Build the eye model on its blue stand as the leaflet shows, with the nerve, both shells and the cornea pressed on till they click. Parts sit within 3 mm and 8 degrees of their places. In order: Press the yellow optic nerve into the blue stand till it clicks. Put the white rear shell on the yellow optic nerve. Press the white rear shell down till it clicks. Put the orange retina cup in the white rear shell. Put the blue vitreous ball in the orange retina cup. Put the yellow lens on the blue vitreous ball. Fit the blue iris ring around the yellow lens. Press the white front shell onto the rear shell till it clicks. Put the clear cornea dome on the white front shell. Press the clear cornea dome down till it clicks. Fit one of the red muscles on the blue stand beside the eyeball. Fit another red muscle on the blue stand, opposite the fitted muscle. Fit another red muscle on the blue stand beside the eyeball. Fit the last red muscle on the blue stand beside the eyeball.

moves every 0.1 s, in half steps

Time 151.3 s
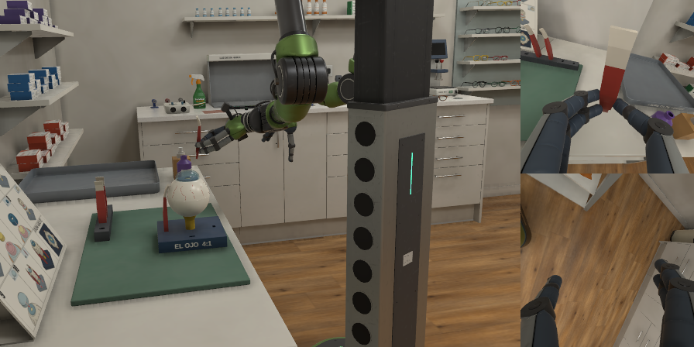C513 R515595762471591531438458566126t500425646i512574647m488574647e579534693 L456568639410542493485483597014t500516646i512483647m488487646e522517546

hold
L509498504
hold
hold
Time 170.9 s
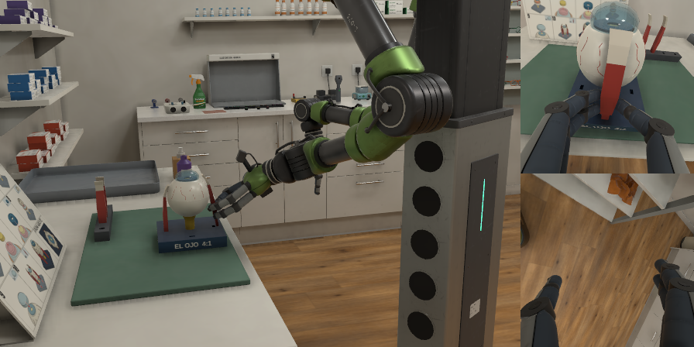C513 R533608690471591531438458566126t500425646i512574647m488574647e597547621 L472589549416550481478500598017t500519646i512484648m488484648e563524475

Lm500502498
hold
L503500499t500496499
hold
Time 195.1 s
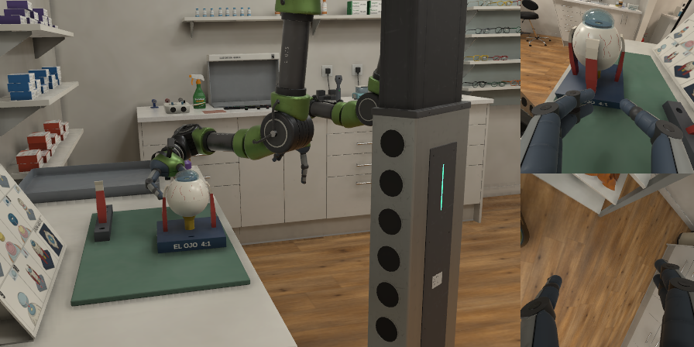C513 R525608727471591531438458567126t500425646i512574647m488574647e588547658 L442587572520545413403496476036t500527646i512474646m488474647e513548573

L372492518503502497500
L372498513503502497500
L371504509503502497500
L376510504503502497500
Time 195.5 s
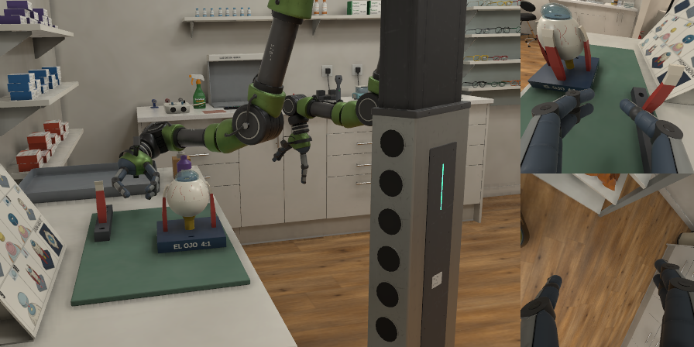C513 R525608727471591531438458567126t500425646i512574647m488574647e588547658 L418586576521546414403499476036t500527646i512474646m488474647e496544583

L383514498
L408520486
L437524474
L468520477502502501500
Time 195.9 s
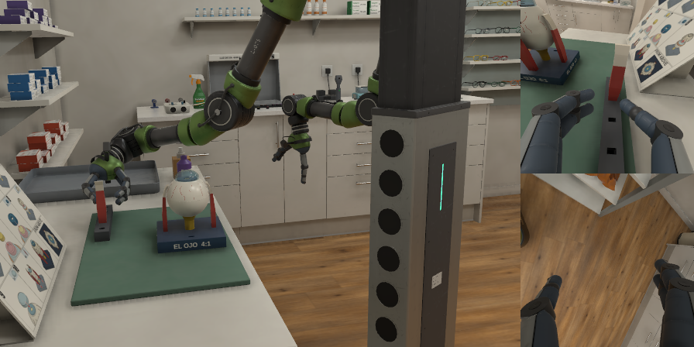C513 R525608727471591531438458567126t500425646i512574647m488574647e589547658 L400589574521546414403500476036t500527646i512474646m488474647e479536589

L489510486
hold
hold
hold
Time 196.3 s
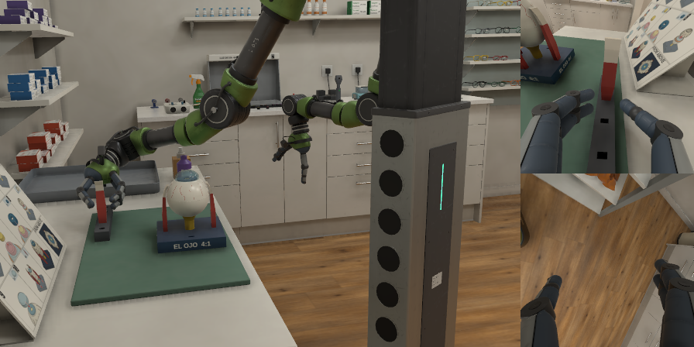C513 R525608727471591531438458567126t500425646i512574647m488574647e589547658 L398591572520547414403500477036t500527646i512474646m488474647e478535589

hold
L506506487
L509510475
L511516465
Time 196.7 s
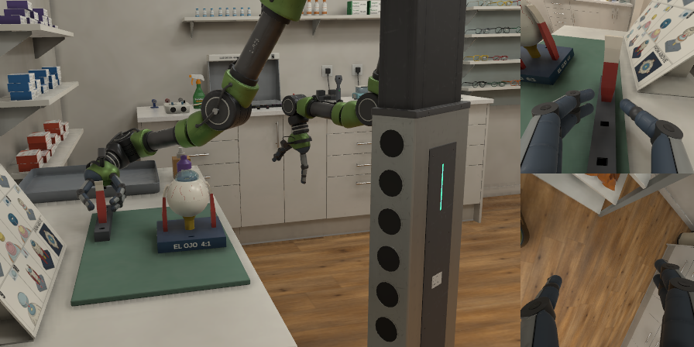C513 R525608727471591531438458567126t500425646i512574647m488574647e588547658 L399592570520547414403500477036t500527646i512474646m488474647e479536588

L509516465
L509514469
L507512475
L506508481
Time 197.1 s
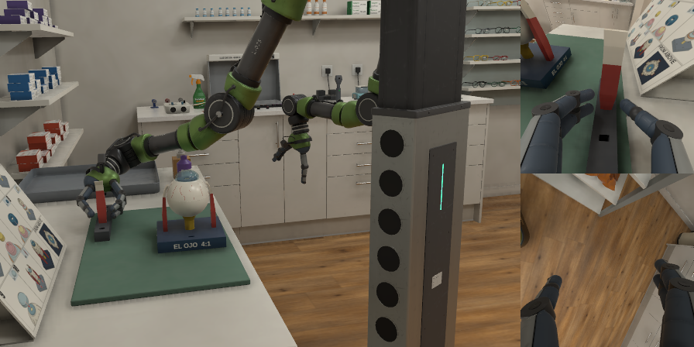C513 R525608727471591531438458567126t500425646i512574647m488574647e588547658 L400595565520547414403500477036t500527646i512474646m488474647e480538585

L504504486
hold
hold
hold
Lt500495500i500505500m500505500
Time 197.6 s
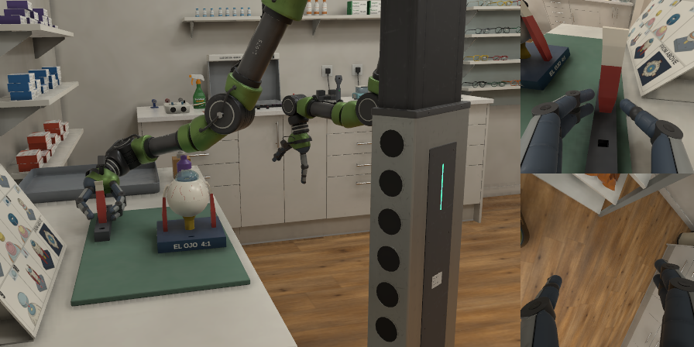C513 R525608727471591531438458567126t500425646i512574647m488574647e588547658 L400596564520547414403500477036t500527646i512474646m488474647e481538584

hold
Lt500495500m500505500
Lt500495500i500505500m500505500
Lt500495500i500505500m500505500
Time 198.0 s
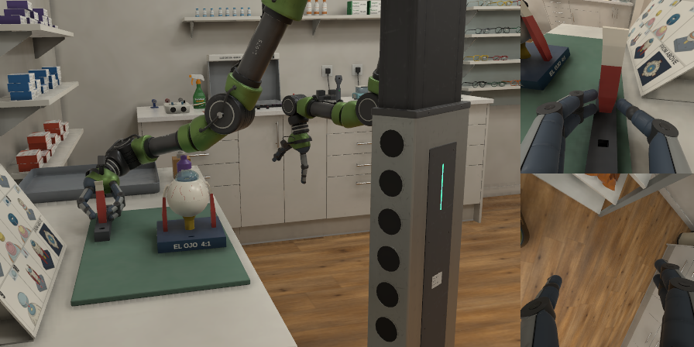C513 R525608727471591531438458567126t500425646i512574647m488574647e588547658 L400596564520547414403500477025t500521646i512479646m488479647e481538584

Lt500495500m500505500
Lt500495500i500505500m500505500
Lt500499500i500505500m500505500
Lt500497499i500501499m500501499
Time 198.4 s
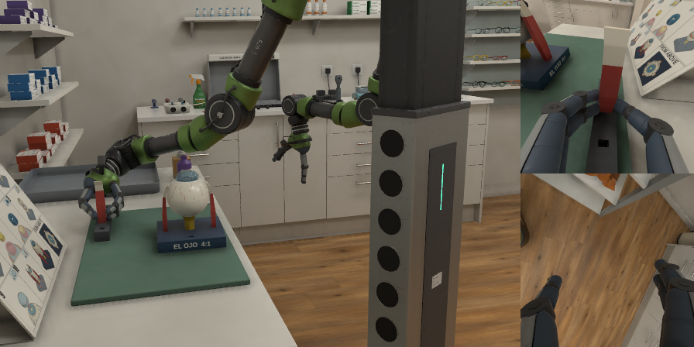C513 R525608727471591531438458567126t500425646i512574647m488574647e588547658 L400596564520547414403500477017t500517646i512483647m488483647e481538584

Lt500496498i500502499m500502499
Li500501499
hold
Lt500497499
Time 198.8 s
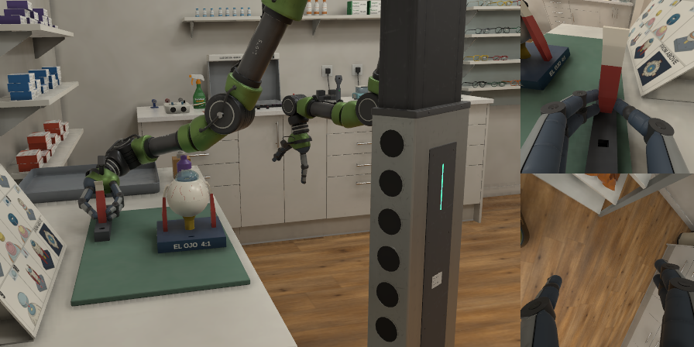C513 R525608727471591531438458567126t500425646i512574647m488574647e588547658 L400596564520547414403500477017t500516645i512482647m488483647e481538584

hold
hold
hold
L502468501
L500440500504496502500
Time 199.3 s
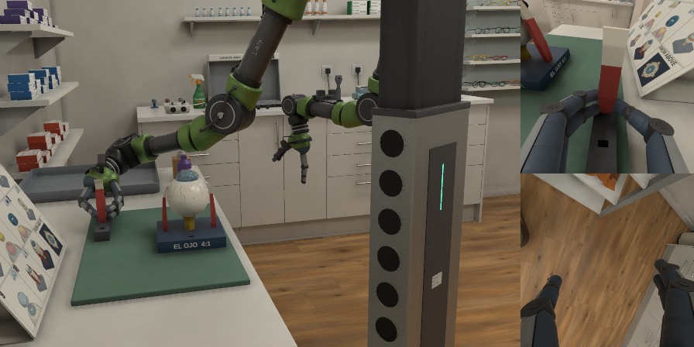C513 R525608727471591531438458567126t500425646i512574647m488574647e588547658 L400593564520547414403500477017t500516645i512482647m488483647e481538584

L495432502510484502500
L489444504516472503500
L485462509521464503500
L486478511524462504500
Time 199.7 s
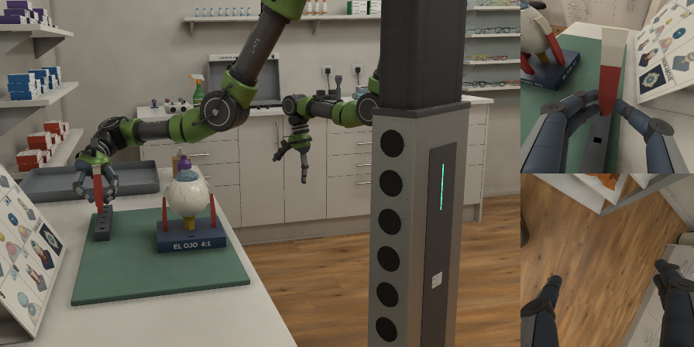C513 R525608727471591531438458567126t500425646i512574647m488574647e588547658 L399585565530554421406501465017t500516645i512482647m488483647e478536584

L492488514526460505500
L495494515527460503500
L501496518527460503500
L502498521527462503500
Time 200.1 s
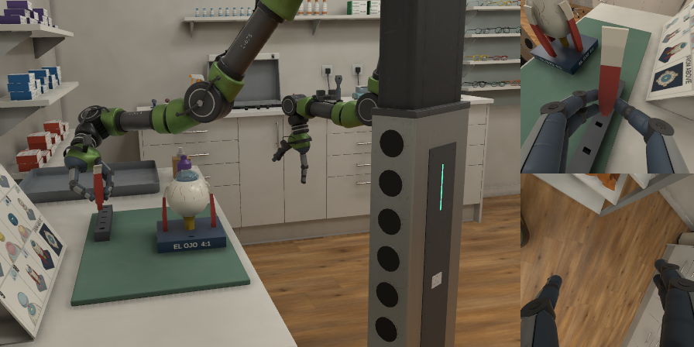C513 R525608727471591531438458567126t500425646i512574647m488574647e589547658 L398584568545566439417506445017t500516645i512482647m488483647e468531585

L503500523527460503500
L503500528525460502500
L507502529525460502500
L507502534525460502500
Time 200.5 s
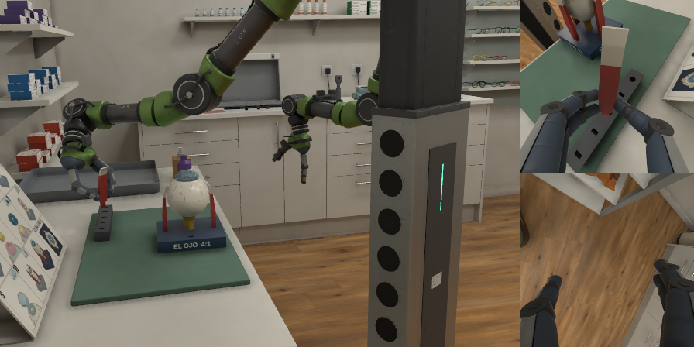C513 R525608727471591531438458567126t500425646i512574647m488574647e589547658 L398585574556575465434515427017t500516645i512482647m488483647e462526584

L509502535525460502500
L508502536525460502500
L509502539525460502500
L508502541524460500500
